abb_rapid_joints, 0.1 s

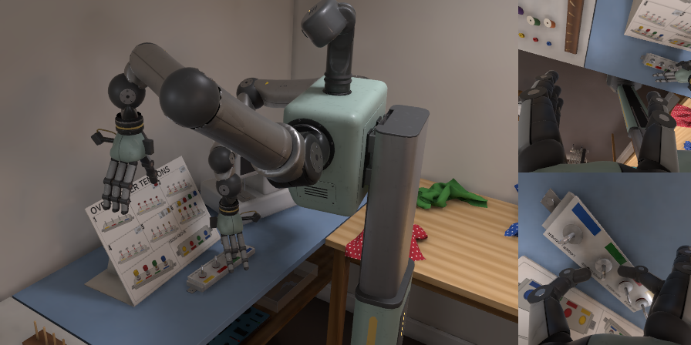R joints 83 16 -116 112 -66 -17 51, 370 -52 40, 1 0 -100, -68 74 0, 35, tips 0 -28 129, 23 100 132, 0 25 131, -23 100 131. L joints 162 53 -141 122 -83 38 -128, 410 340 427, 0 0 -100, 0 -100 0, 126, tips 0 76 145, 23 -74 147, 0 -74 147, -23 -74 147. Torso joints 811. Base. Camera -312 1330 1047, 35 -83 -43, -92 -40 2
T_ROB_R: MoveAbsJ [82.6,16.4,-116.5,111.9,-65.6,-17.4,50.8], vmax, fine, tool0;
T_ROB_R: g_MoveTo 35.3;
T_ROB_R: Set_thumb [0.0,-27.7,129.2];
T_ROB_R: Set_index [23.0,99.8,131.6];
T_ROB_R: Set_middle [0.0,25.3,130.8];
T_ROB_R: Set_ring [-23.0,100.5,131.2];
T_ROB_L: MoveAbsJ [162.1,53.2,-141.2,121.7,-83.0,37.6,-127.6], vmax, fine, tool0;
T_ROB_L: g_MoveTo 126.1;
T_ROB_L: Set_thumb [0.0,75.7,144.9];
T_ROB_L: Set_index [23.0,-74.0,146.6];
T_ROB_L: Set_middle [0.0,-74.0,146.6];
T_ROB_L: Set_ring [-23.0,-74.0,146.6];
Set_torso [811.2];
Set_base [0.0,0.0,0.0];

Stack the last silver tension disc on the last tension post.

T_ROB_R: MoveAbsJ [86.0,18.9,-114.3,117.1,-68.5,-15.3,53.5], vmax, fine, tool0;
T_ROB_R: g_MoveTo 34.8;
T_ROB_R: Set_thumb [0.0,-27.7,129.4];
T_ROB_R: Set_index [23.0,102.1,129.2];
T_ROB_R: Set_middle [0.0,25.4,130.7];
T_ROB_R: Set_ring [-23.0,102.8,128.7];
T_ROB_L: MoveAbsJ [162.2,53.2,-141.2,121.8,-83.0,37.6,-127.5], vmax, fine, tool0;
Set_base [-0.2,0.0,0.0];
